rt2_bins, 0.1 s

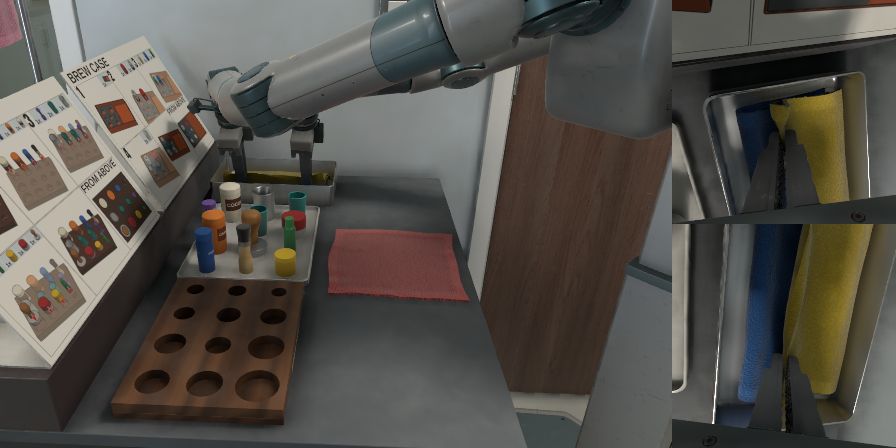R 698 135 46, 25 -23 -94, 69 -64 34, 5. L 807 253 45, 25 -23 -94, 69 -63 34, 5. Base. Camera -319 894 571, 68 -57 -46, -64 -77 1

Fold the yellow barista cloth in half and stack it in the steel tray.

0 127 129 127 128 128 128 249 127 128 127 128 128 128 251 128 128 128
